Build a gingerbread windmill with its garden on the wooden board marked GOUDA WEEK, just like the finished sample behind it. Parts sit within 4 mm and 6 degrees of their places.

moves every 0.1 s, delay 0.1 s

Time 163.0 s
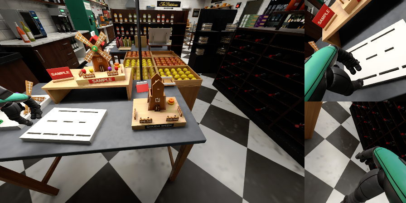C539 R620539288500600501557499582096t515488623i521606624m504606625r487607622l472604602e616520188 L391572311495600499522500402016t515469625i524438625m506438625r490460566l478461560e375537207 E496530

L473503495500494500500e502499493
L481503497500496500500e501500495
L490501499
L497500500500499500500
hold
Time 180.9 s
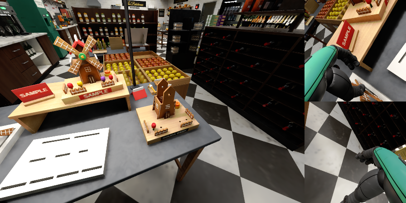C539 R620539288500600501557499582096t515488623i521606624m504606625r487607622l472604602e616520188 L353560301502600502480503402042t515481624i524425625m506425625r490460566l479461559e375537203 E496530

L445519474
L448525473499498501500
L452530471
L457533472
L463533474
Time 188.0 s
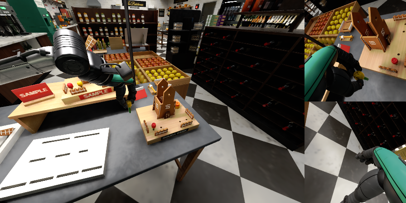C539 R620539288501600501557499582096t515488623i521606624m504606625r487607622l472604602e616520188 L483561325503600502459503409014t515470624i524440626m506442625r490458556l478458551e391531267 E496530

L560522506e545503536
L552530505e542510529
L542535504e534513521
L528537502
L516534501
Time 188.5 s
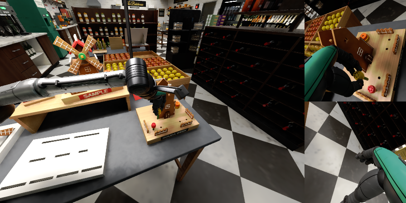C539 R620539288501600501557499582096t515488623i521606624m504606625r487607622l472604602e616520188 L511575327503600502458503409014t515470624i524440626m506442625r490458556l478458551e413533285 E496530

L506528501
L502520501
L500511500
hold
hold
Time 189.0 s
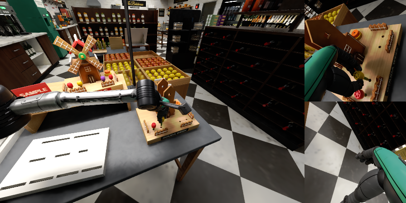C539 R620539288501600501557499582096t515488623i521606624m504606625r487607622l472604602e616520188 L514586328503600502458503409014t515470624i524440626m506442625r490458556l478458551e418539287 E496530

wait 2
L500502500499500500500
L500503500
L500504500499500500500
L500503500
L500503499
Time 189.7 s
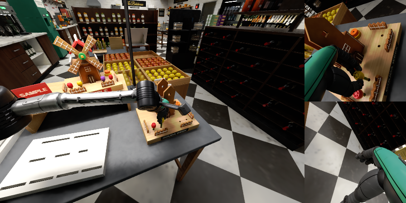C539 R620539288500600501557499582096t515488623i521606624m504606625r487607622l472604602e616520188 L514587328503600501458502409014t515470624i524440626m506442625r490458556l478458551e418540287 E496530

L500503499
L500504500
L500504500t501488497i498509497
L500505500
L500505500
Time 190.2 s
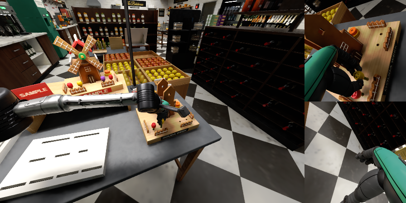C539 R620539288500600501557499582096t515488623i521606624m504606625r487607622l472604602e616520188 L514589328503600501458502409014t515470624i524440626m506442625r490458556l478458551e418541287 E496530

L500504500
L500504500
L500504500
L500505500
L500504500
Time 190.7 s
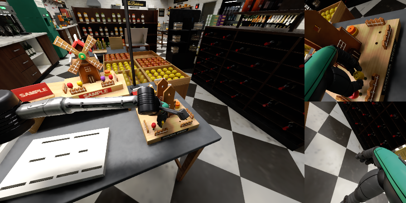C539 R620539288500600501557499582096t515488623i521606624m504606625r487607622l472604602e616520188 L514592328503600501458502409014t515470624i524441626m506442625r490458556l478458551e418542287 E496530

L500503500
Le501497500
hold
L500500500
hold
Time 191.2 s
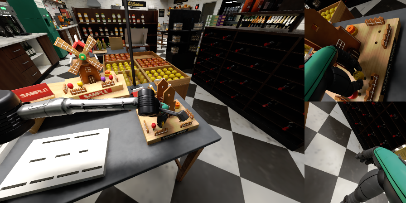C539 R620539288500600501557499582096t515488623i521606624m504606625r487607622l472604602e616520188 L514593328503600501458502409014t514470624i524441626m506442625r490458556l478458551e418542287 E496530

hold
hold
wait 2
Lt501493498i499505498m500502499e500504500
Lt500499500i500501500m500501500
Lt500501500i500499500m500499500
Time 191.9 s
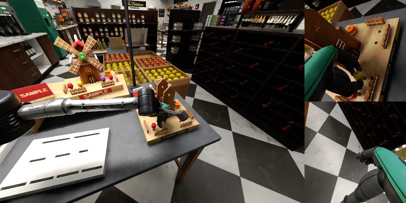C539 R620539288500600501557499582096t515488623i521606624m504606625r487607622l472604602e616520188 L514593328503600501458502409015t514471624i524440625m506442625r490458556l478458551e418543287 E496530

Lt500501500i500498500m500498500
Lt500502500i500498500m500497500
Lt500502500i500497500m500497500
Lt500506500i500492500m500491500r500502502l500501501
Lt501504500r500502506l501502505
Lt501501500l500501504
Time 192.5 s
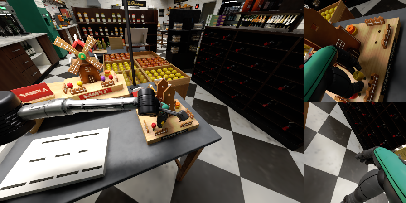C539 R620539288500600501557499582096t515488623i521606624m504606625r487607622l472604602e616520188 L514593328503600501458502409024t514475624i524435626m506436625r490458557l478459551e418543287 E496530

Li500499500l500501503
Lr500500502l500500502
Lr500500502
Lr500500502l501500502
Lr500500502
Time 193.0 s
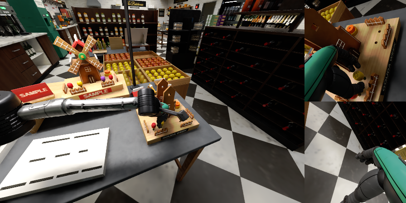C539 R620539288500600501557499582096t515488623i521606624m504606625r487607622l472604602e616520188 L514593328503600501458502409030t515476624i524431626m506431625r490460563l478460556e418543287 E496530

Lr500500502l500500502
L500495500t500505500i500495500m500495500r500500502
L499487499t500506500i500494500m500494500l500500501
L495480498
L487478495
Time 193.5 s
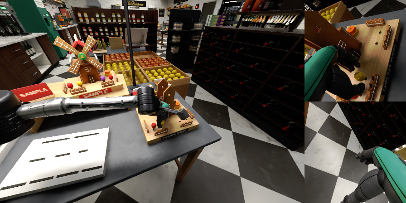C539 R620539288500600501557499582096t515488623i521606624m504606625r487607622l472604602e616520188 L514592328503600501458502409035t515478624i524428626m506428625r490460566l478460559e418542287 E496530

L476477490499498500500
L462476486499495500500
L451475483499493500500e460487475
L444476483499492501500e456487468
L441477484499490501500e458489463
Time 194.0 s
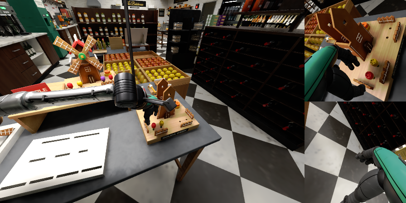C539 R620539288500600501557499582096t515488623i521606624m504606625r487607622l472604602e616520188 L499579322503600501464502407042t515482624i524425626m506425625r490460566l478460559e404537280 E496530

L439478487499489501500e458491457
L438479489499489500500
L438479492499488500500
L437480495499488501500
L437481497499487501500
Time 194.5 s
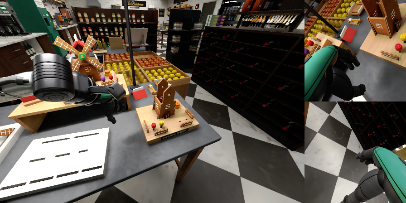C539 R620539288500600501557499582096t515488623i521606624m504606625r487607622l472604602e616520188 L470568316503600501480502402042t515482624i524425626m506425625r490460566l478460559e383533257 E496530

L437482499499487501500
L436482501500486501500
L435483502500486501500
L436485503499486500500
L436486503499485500500
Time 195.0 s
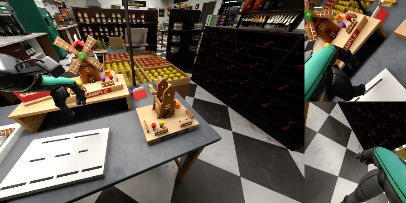C539 R620539288500600501557499582096t515488623i521606624m504606625r487607622l472604602e616520188 L434558315502600502506502400042t515482624i524425626m506425625r490460566l478460559e375533233 E496530

L436488504500485501500
L435490504500485501500
L435493503500485501500
L435495502500484501500
L435498502500484501500
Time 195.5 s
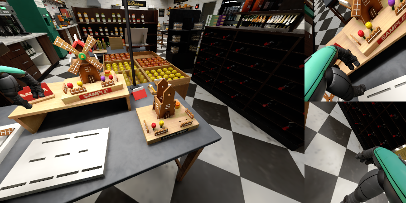C539 R620539288500600501557499582096t515488623i521606624m504606625r487607622l472604602e616520188 L400552317502600502532501405042t515482624i524425626m506425625r490460566l478460559e373534220 E496530

L435501501500485501500
L435505500500485501500
L435508499500485501500
L436512499500485501500
L437515498500485501500
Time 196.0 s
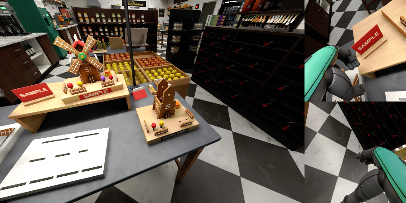C539 R620539288500600501557499582096t515488623i521606624m504606625r487607622l472604602e616520188 L366553317501600501557500418042t515482624i524425626m506425625r490460566l478460559e374534216 E496530

L437518497500485501500
L439522497501485501500
L440526498501486501500
L442529498500487501500
L443532499500488501500
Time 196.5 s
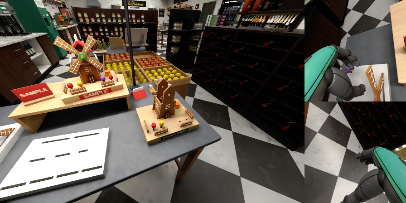C539 R620539288500600501557499582096t515488623i521606624m504606625r487607622l472604602e616520188 L336562315502600502575500434042t515482624i524425626m506425625r490460566l478460559e373535219 E496530

L447534499500488501500
L451534500500489501500e502504525
L458531500500491502500e503502526
L465525501501493502500
L474522501501495501500
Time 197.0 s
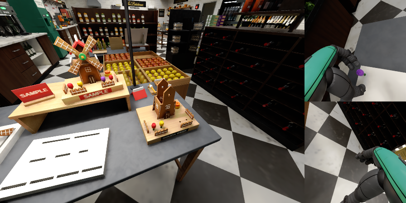C539 R620539288501600501557499582096t515488623i521606624m504606625r487607622l472604602e616520188 L306581314502600501588499452042t515482624i524425626m506425625r490460566l478460559e374537231 E496530

L483517502500496501500
L490511502
L496505502500499501500
hold
hold
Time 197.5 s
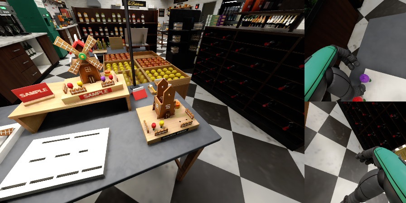C539 R620539288501600501557499582096t515488623i521606624m504606625r487607622l472604602e616520188 L298589315501600502591499458042t515482624i524425626m506425625r490460566l478460559e376539240 E496530

hold
L500508500501499500500t500493500i500506500m500505500
L501515500502499500500
L501517499t500494500i500506500m500505500
L500513500t500495500i500506500m500505500
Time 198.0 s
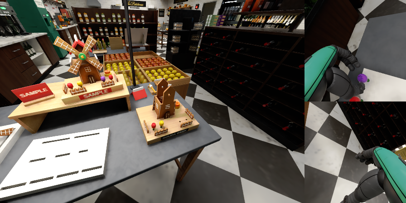C539 R620539288500600501557499582096t515488623i521606624m504606625r487607622l472604602e616520188 L298592315501600503591500459033t515477624i524429626m506429625r490460566l478460559e376540240 E496530

L500508500t500496500i500506500m500505500
Lt500496500i500506500m500505500
Lt500496500i500506500m500505500
Lt500496500i500506500m500505500
Lt500495500i500507500m500505500
